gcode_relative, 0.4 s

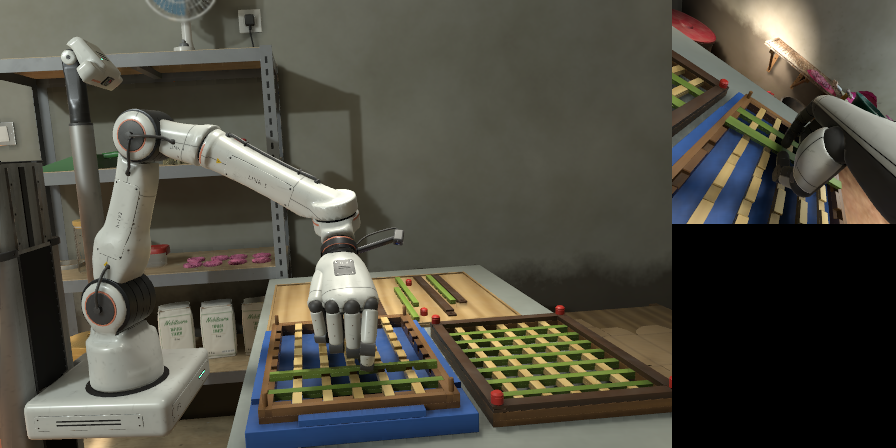R 578 -262 817, 3 -13 -99, 9 -99 14, 0, tips 24 52 155, 26 81 157, 9 64 89, -14 61 80, -31 59 72. Base. Camera 593 -1077 1171, -6 99 -14, 100 5 -6

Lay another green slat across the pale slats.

G91 G1 X-0.6 Y4.7 Z-1.6
